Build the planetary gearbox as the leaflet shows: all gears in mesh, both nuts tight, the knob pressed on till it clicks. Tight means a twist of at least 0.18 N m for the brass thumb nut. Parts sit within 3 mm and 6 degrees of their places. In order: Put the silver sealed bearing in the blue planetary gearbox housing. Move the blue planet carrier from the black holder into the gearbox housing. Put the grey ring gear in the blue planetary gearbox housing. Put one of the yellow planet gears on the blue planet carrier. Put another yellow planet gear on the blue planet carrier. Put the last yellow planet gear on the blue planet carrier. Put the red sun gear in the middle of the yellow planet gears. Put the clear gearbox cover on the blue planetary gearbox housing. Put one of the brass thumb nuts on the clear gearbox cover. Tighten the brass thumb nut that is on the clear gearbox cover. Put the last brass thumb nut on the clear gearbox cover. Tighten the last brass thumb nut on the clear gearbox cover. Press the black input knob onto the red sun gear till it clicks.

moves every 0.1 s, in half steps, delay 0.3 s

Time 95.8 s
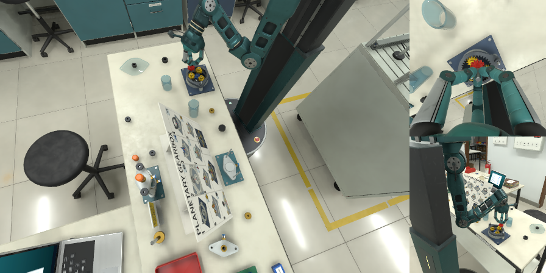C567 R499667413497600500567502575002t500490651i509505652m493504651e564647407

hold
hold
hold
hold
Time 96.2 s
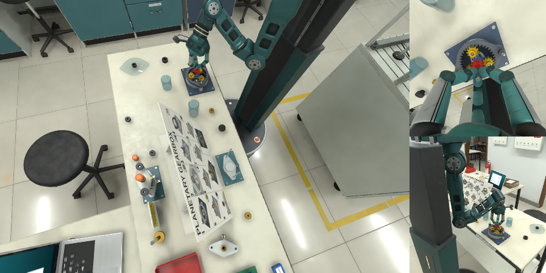C567 R502669412499600499565501576002t500490651i509505652m493504651e566647406

R500504500501498499500i463479464m535481466
R500508500501494499500
R503512500499492499500m535481466
R504516499499490499500m536481466
R503518500m536481467
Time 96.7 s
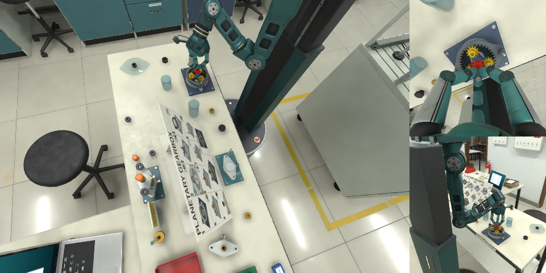C567 R502670412500600500564500577002t500490651i509505652m493504651e566647406

R501518499m536481467
R500516500m536481467
R500518500m536481467
R500518500m536481467
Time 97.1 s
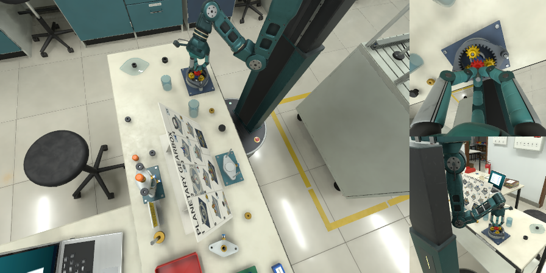C567 R503673412501600499560500580002t500490651i509505652m493504651e567647406

R501520499m535481467
R501520499m535481467
Ri463479465m535480466
hold
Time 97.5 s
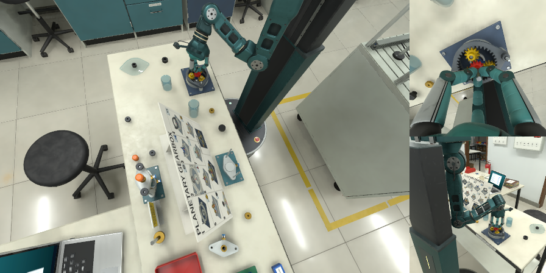C567 R502675412500600499560500580002t500490651i510506652m493504651e568647405

hold
R503510497
R503502497
R503486497
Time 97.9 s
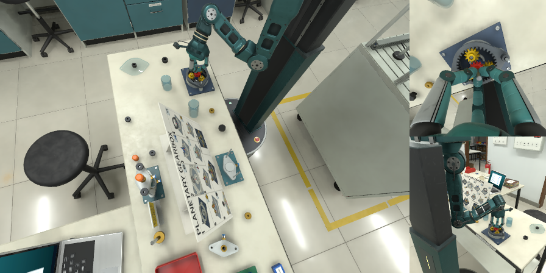C567 R502675412500600500560501580002t500490651i510506652m494504650e568647405

R503470497
R501466499
R500476500
R500488500
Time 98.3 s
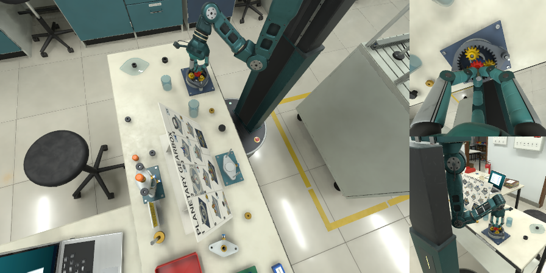C567 R503672412501600500560500580002t500490651i510505652m493504651e566647406

hold
hold
hold
hold
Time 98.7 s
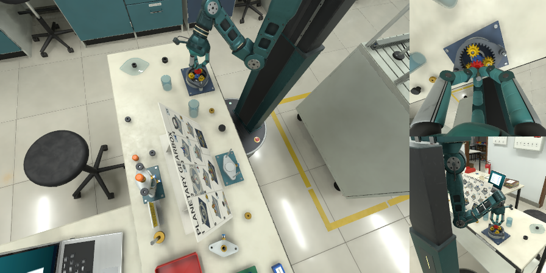C567 R503669412501600500560500580002t500490651i510506652m493504651e565647406

hold
R500504500503498503500
R500508500504498507500
R501510499506496510500
R503510497506496510500
R501508499507496507500
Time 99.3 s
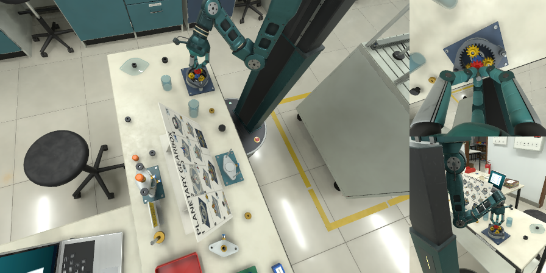C567 R503670412499600501560500580002t500490651i510506652m493504651e566647406

R500512500
R500516500501500501500
R500520500
R501518499
